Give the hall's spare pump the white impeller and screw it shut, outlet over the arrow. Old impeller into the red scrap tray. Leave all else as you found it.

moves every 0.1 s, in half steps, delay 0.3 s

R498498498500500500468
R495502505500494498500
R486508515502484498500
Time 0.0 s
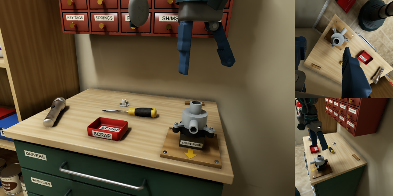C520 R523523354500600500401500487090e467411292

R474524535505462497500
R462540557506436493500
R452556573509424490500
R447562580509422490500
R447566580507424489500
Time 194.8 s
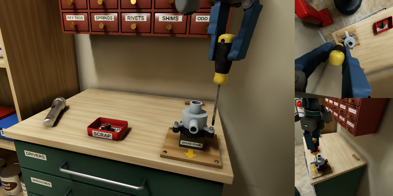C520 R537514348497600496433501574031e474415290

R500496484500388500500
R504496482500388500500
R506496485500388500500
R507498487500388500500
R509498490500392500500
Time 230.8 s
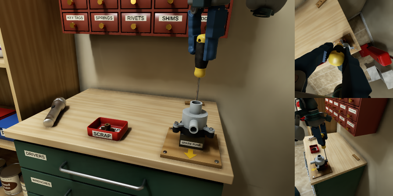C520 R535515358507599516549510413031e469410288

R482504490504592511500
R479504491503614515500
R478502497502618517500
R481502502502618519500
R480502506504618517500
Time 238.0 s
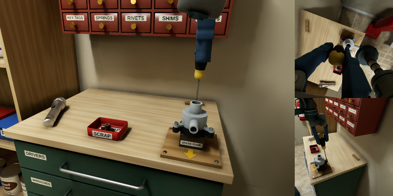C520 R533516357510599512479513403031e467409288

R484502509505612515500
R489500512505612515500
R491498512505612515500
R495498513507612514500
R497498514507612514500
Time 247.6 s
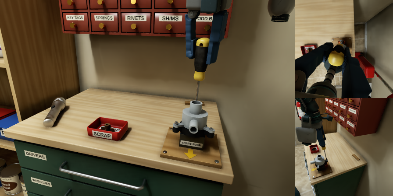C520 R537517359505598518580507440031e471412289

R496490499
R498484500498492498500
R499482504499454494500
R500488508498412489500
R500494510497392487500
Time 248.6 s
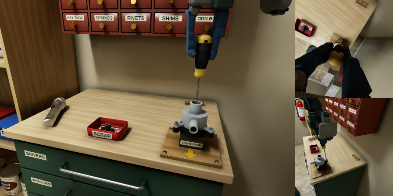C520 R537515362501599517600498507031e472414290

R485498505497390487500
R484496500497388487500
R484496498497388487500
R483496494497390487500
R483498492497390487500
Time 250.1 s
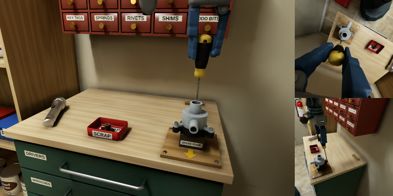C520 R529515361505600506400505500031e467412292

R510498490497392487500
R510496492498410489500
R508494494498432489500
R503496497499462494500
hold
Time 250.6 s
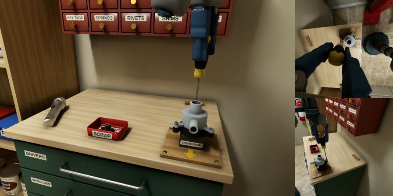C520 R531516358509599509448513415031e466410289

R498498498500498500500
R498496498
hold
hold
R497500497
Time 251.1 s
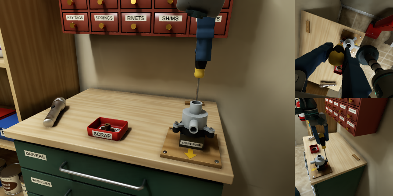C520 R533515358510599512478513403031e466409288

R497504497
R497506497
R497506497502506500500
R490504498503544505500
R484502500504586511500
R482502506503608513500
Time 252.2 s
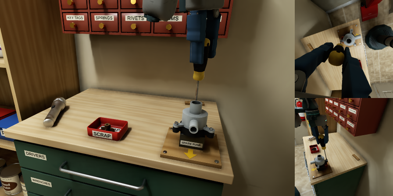C520 R530517359509599507419512442031e466410291

R501498513508612512500
R505498513506612512500
R510498510506610512500
R512498509506610512500
R513498505506612510500
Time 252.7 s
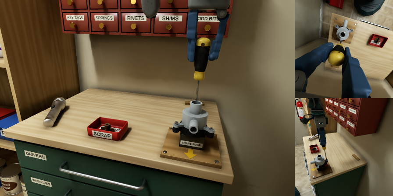C520 R529517363502600504408500539031e469414295

R514498503506612510500
R516498500504612509500
R517498496504612509500
R516500491504612509500
R513500489502612509500
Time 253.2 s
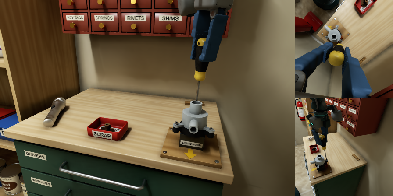C520 R532516365496600509485491598031e473417295

R511500486502612511500
R510500484502610511500
R506502483502610511500
R502502482499610512500
R500502482499612512500
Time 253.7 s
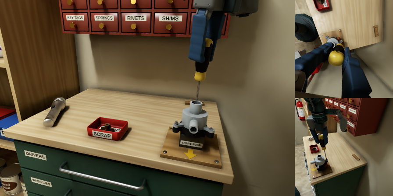C520 R536516364497598517583493555031e474416291

R496502481499608512500
R495500487500590510500
R494500492498568508500
R495500497499538506500
R497500497
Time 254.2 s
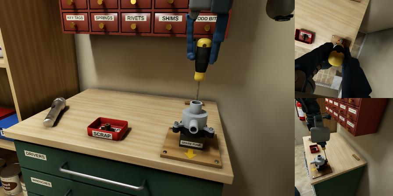C520 R537517360503598520595503468031e471412289

hold
hold
hold
R496490499
R498482500498492498500
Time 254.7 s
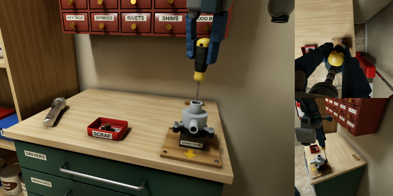C520 R537517359505598518579507439031e470412288

R499482504499454494500
R500488508498412489500
R499494512497392487500
R499494514497390487500
R493496513499390487500
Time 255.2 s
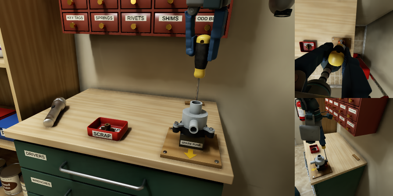C520 R537515360504598518591504458031e470411288

R490494510499390487500
R488494508499390487500
R487496505497390487500
R485498503497390487500
R485496503499390487500
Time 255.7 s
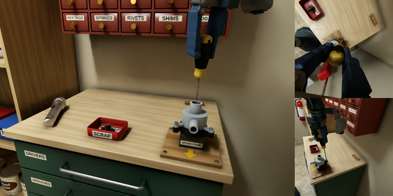C520 R536514364498599516583493555031e473415291

R484496498499388487500
R482496496497388487500
R483498492497390487500
R486498489497390487500
R487498487497388487500
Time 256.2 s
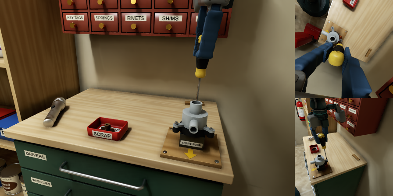C520 R532515365497600509486490599031e472416294

R489498485495388487500
R491498484495390487500
R496498483497390487500
R498498481497390487500
R500498482497390487500
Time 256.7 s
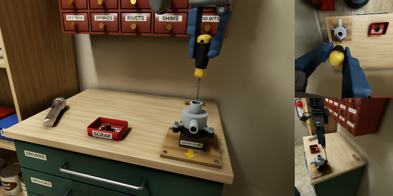C520 R529515363502600505413499548031e469414294

R504498484495388487500
R507496485495388487500
R509498488497390487500
R510496490497394487500
R508496492496410489500
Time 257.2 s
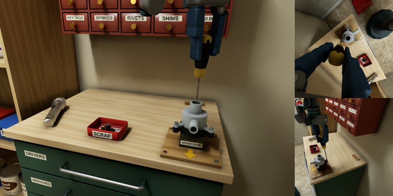C520 R530515359508599507414510451031e466411291

R507496495498432491500
R503496497499462494500
hold
R498496498500498498500
hold
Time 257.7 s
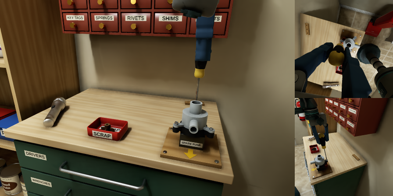C520 R533515358510599511477513404031e466409288

hold
R497500495502498500500
R495504495
R497508497
R496508499500508502500
R490504500501546506500
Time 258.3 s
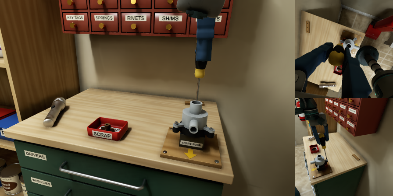C520 R533516358510599512479514403031e466409288

R483502502504586511500
R482502506503608513500
R486502509505612515500
R490500510505610515500
R491500512507610514500
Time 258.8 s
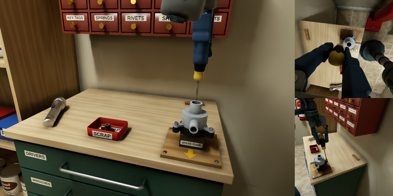C520 R531517358510599510450514415031e466410289

R495498513507612514500
R499498514506612512500
R503498513506612512500
R506498512506612512500
R508498510508612512500
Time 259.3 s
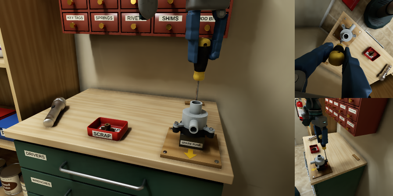C520 R529517362504600504401504509031e468414294

R511498507506612510500
R513498505504612509500
R516500504504612509500
R516500500504612509500
R515500495504612509500
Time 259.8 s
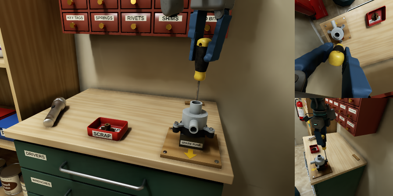C520 R531517365497600506447493585031e472417296

R516500491504612509500
R515500489502612511500
R511502486502612511500
R508502483500612510500
R504502482500612510500
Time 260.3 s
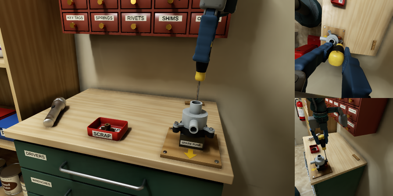C520 R535517365495599514545490589031e474417294

R503502480499612512500
R501502480499610512500
R496502481499606512500
R495502487500590510500
R494500490498568508500
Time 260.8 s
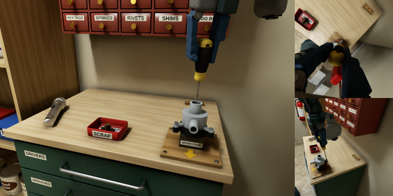C520 R537517362500598519600498507031e473414290

R495500495499538506500
R497500497500514502500
hold
hold
hold
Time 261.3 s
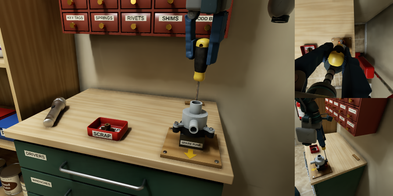C520 R537517359506598518579507440031e470412288

R498490498
R498484498498492498500
R499482504499454494500
R500488508498412489500
R500494510496392489500
R499496512497390487500
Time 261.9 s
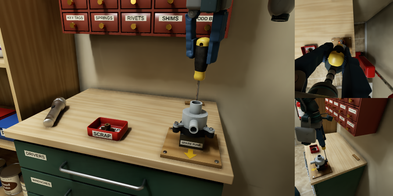C520 R537516359506598518580506441031e470411288

R493496513499390487500
R490494510499390487500
R488494508499390487500
R488496506499390487500
R487496503499388487500
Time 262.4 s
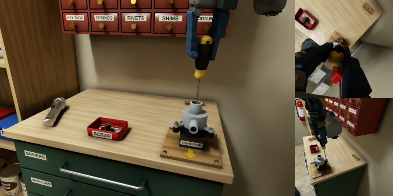C520 R537515363499599517596496527031e473414291

R485496501497388487500
R484496498497390485500
R482498496497390487500
R483498492497390487500
R486498491497390487500
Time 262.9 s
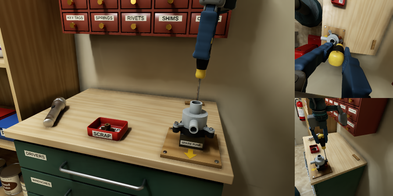C520 R534515365496599512526490596031e473417294

R489498487497388487500
R489498485497388487500
R491498484497390487500
R494498482495390487500
R498496483495390487500
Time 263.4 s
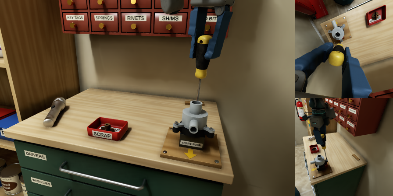C520 R530515363500600506431495573031e470415294

R502498484495388487500
R504498484497388487500
R507498485497390487500
R509498488497390487500
R509496490495392487500
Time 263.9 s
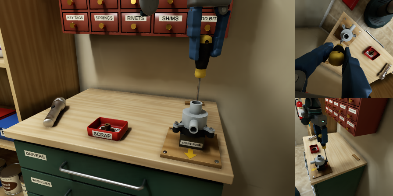C520 R530516360506600506402507480031e467411292

R508496494496410489500
R505496495498432491500
R503496497499462494500
R501496496
hold
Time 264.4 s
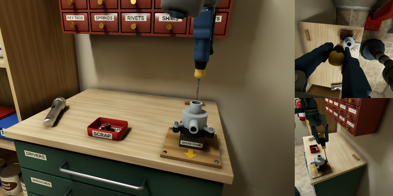C520 R532516358510599510462513409031e466410289

R498496498500500500500
hold
R497496497502498500500
hold
hold
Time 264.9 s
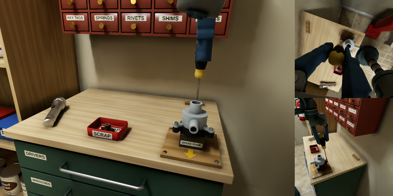C520 R533516358510599512478514403031e466409288

R497500497
R497506497
R497508495
R497508497500506500500
R492504498501530504500
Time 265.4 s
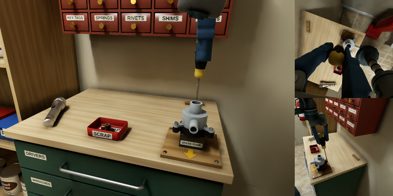C520 R533516358510599512479514403031e467409288

R488504499501554506500
R487502503502568509500
R489502504502570511500
R491502504504570511500
R491500504504570509500
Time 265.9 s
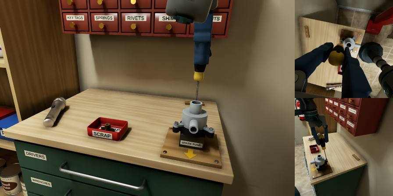C520 R532517358511599511460514410031e466410289

R490500506504572509500
R492500508504572509500
R496500507504570509500
R498500508504570509500
R498500508505572507500
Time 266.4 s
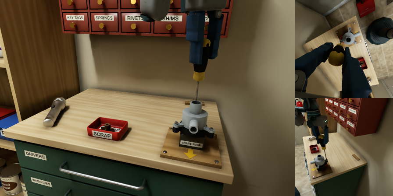C520 R530517359508599506413510453031e466411292

R498500508505570507500
R501500504505558505500
R502500500503544505500
R500500498502526500500
hold
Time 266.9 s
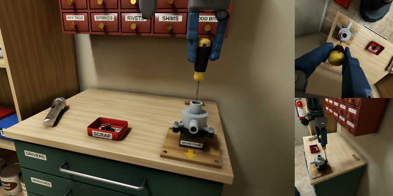C520 R529517362504600504401503515031e468414294

hold
hold
hold
R502500502502526502500
R503500507503552505500
R504500509503566505500
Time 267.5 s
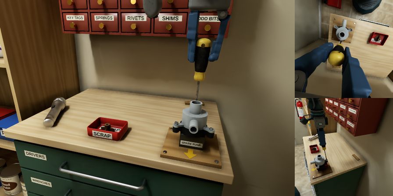C520 R529517362502600505406500535031e469414294

R505500507503566505500
R505500505503566505500
R507500504505566505500
R508500502505566505500
R508500502503564505500
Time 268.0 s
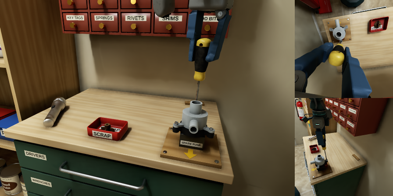C520 R530517364499600505428496570031e471416296

R506500499502556502500
R503502497502544500500
R501502496502526500500
hold
hold
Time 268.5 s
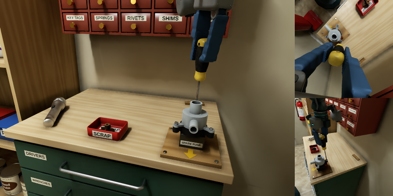C520 R532517365496600508475491597031e473418296

hold
hold
R503502497502520500500
R507500497502538502500
R507500497501548504500
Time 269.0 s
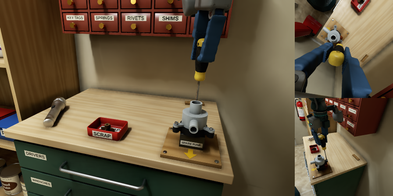C520 R532517365496600509485491598031e473417295

R505500497502546502500
R501500494502530500500
hold
hold
hold
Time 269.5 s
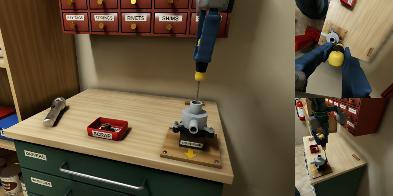C520 R533517366496599511515490598031e473418295

hold
R497500497498496498500
R495496497499488496500
R495490497499490496500
R497484497
R497482497
